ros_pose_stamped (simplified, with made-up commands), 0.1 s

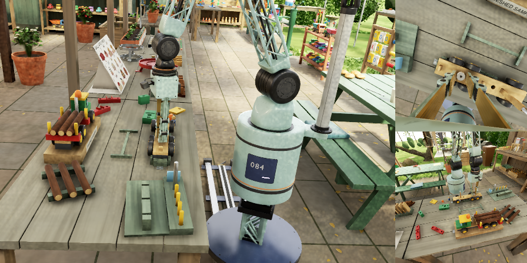R 321 -378 89, 0 0 -100, -82 -58 0, 34. Base. Camera 1509 122 667, -88 -26 -40, -32 95 7
pose: {position: {x: 0.3212, y: -0.3781, z: 0.0888}, orientation: {x: 0.888, y: -0.459, z: 0.001, w: 0.000}}
gripper: {position: 0.0338}
base: {forward: 0.0000, left: 0.0000, turn_left: 0.000}

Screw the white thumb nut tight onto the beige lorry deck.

pose: {position: {x: 0.3215, y: -0.3782, z: 0.0887}, orientation: {x: 0.955, y: -0.298, z: 0.001, w: 0.000}}
base: {forward: 0.0001, left: 0.0001, turn_left: 0.000}
